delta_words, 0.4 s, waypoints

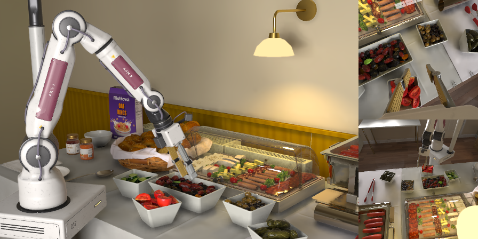R 17 548 1609, 40 91 8, 52 -15 -84, 51. Camera 732, 0 22 98, 100 2 0

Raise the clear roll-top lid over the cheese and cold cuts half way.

R right 67 down 16 away 175 ccw 12 tipleft 4 close 1
